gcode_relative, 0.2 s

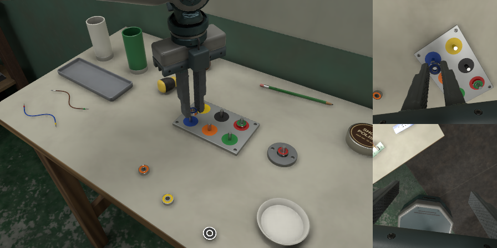R 710 4 1017, 0 0 -100, 0 -100 0, 128. L 559 662 852, 0 0 -100, 97 26 0, 21. Camera 453 177 1293, 13 70 -70, 97 -23 -5

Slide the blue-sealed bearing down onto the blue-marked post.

T1 G91 G1 X0.1 Y-0.2 Z-0.1
T2 G91 G1 X-0.1 Y1.0 Z-2.7 A0.0 B0.0 C0.0 S0.0
